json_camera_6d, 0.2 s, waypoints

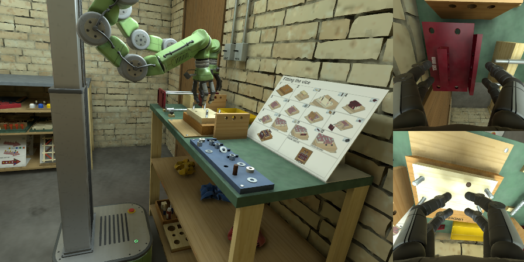R 33 -137 1077, 6 92 38, -55 -29 78, 24, tips 18 -20 147, 18 20 147, -18 20 147, -18 -20 147. L 88 -277 1542, -8 95 29, -93 3 -37, 102, tips 18 59 147, 18 -59 147, -18 -59 147, -18 58 146. Base. Camera 1153, 8 -95 -29
{"right": {"position": [0.033, -0.137, 1.077], "rotation": [-0.830, 0.254, -0.496, -0.555, -0.286, 0.781], "gripper": 0.024, "thumb": [0.018, -0.020, 0.147], "index": [0.018, 0.020, 0.147], "middle": [-0.018, 0.020, 0.147], "ring": [-0.018, -0.020, 0.147]}, "left": {"position": [0.088, -0.277, 1.542], "rotation": [0.361, 0.296, -0.885, -0.929, 0.034, -0.367], "gripper": 0.102, "thumb": [0.018, 0.059, 0.147], "index": [0.018, -0.059, 0.147], "middle": [-0.018, -0.059, 0.147], "ring": [-0.018, 0.058, 0.146]}, "base": [0.000, 0.000, 0.000]}

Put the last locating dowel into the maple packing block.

{"right": {"position": [0.067, -0.127, 1.039], "rotation": [-0.858, 0.095, -0.504, -0.506, -0.320, 0.801], "gripper": 0.025, "thumb": [0.018, -0.020, 0.147], "index": [0.018, 0.020, 0.147], "middle": [-0.018, 0.020, 0.147], "ring": [-0.018, -0.020, 0.147]}, "left": {"position": [0.089, -0.277, 1.542], "rotation": [0.360, 0.296, -0.884, -0.929, 0.034, -0.368], "gripper": 0.102, "thumb": [0.018, 0.059, 0.147], "index": [0.018, -0.059, 0.146], "middle": [-0.018, -0.059, 0.146], "ring": [-0.018, 0.059, 0.146]}, "base": [0.000, 0.000, 0.000]}
